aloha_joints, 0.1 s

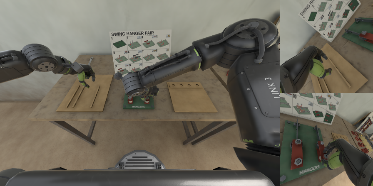R joints 110 9 -111 114 77 -96 140, 413 -35 53, 2 -3 -100, 79 -61 3, 22, tips 15 29 124, 24 65 125, 6 66 126, -10 41 62, -21 40 56. L joints 126 68 -121 119 79 -56 40, 466 268 113, 0 0 -100, -97 26 0, 22, tips 15 -21 124, 15 -72 125, 7 -44 74, -10 -40 66, -21 -39 59. Torso joints 328. Base. Head 0 50. Camera 99 3 462, 64 0 -77, 0 -100 0
[2.198, 1.192, -2.118, 2.084, 1.384, -0.976, 0.698, 0.22, 0.015, -0.021, 0.124, 0.015, -0.072, 0.125, 0.007, -0.044, 0.074, -0.010, -0.040, 0.066, -0.021, -0.039, 0.059, 1.928, 0.152, -1.940, 1.992, 1.346, -1.679, 2.451, 0.23, 0.015, 0.029, 0.124, 0.024, 0.065, 0.125, 0.006, 0.066, 0.126, -0.010, 0.041, 0.062, -0.021, 0.040, 0.056, 0.328, 0.000, 0.000, 0.000, -0.001, 0.871]

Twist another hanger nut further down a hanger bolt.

[2.195, 1.192, -2.119, 2.084, 1.381, -0.973, 0.699, 0.22, 0.015, -0.021, 0.124, 0.015, -0.072, 0.125, 0.007, -0.044, 0.074, -0.010, -0.040, 0.066, -0.021, -0.039, 0.059, 1.960, 0.281, -1.979, 2.155, 1.134, -1.482, 2.165, 0.23, 0.015, 0.028, 0.124, 0.024, 0.065, 0.125, 0.006, 0.066, 0.126, -0.010, 0.040, 0.066, -0.021, 0.040, 0.058, 0.329, 0.000, 0.000, 0.000, -0.001, 0.871]
